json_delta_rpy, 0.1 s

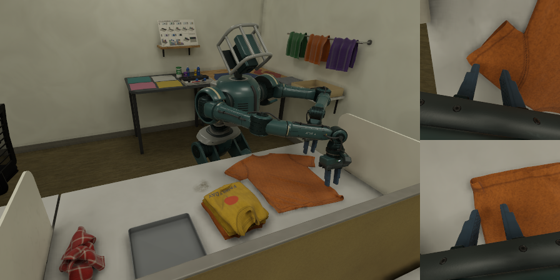R 622 -29 57, 15 -8 -98, -39 -92 1, 34. L 415 146 56, -1 0 -100, -40 -92 0, 34. Base. Camera 951 -981 706, -68 58 -46, 65 76 0

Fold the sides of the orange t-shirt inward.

{}
